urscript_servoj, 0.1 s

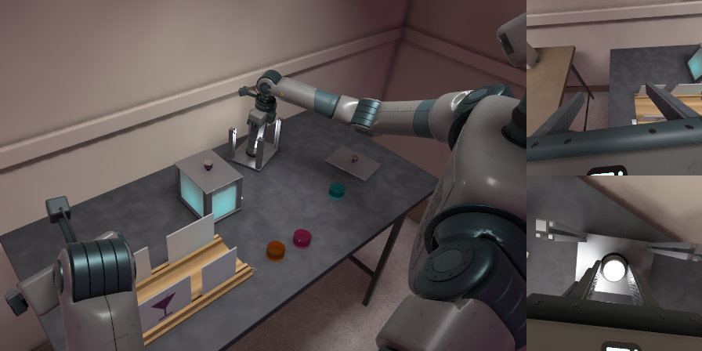R joints 45 39 -30 64 -132 88 5, 710 -497 48, 14 0 -99, -2 -100 0, 53. L joints 40 64 -22 121 -116 74 25, 646 374 345, 69 -24 -69, -29 -96 4, 128. Torso joints 796. Camera 204 622 908, 30 -72 -63, -90 -44 8
servoj([0.7888, 0.6842, -0.5245, 1.1180, -2.3096, 1.5420, 0.0882]) # right
rq_move(149) # right
servoj([0.6930, 1.1109, -0.3919, 2.1133, -2.0246, 1.2862, 0.4373]) # left
rq_move(0) # left
set_torso([0.796])

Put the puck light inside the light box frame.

servoj([0.7809, 0.6805, -0.5259, 1.1075, -2.3114, 1.5240, 0.0847]) # right
rq_move(168) # right
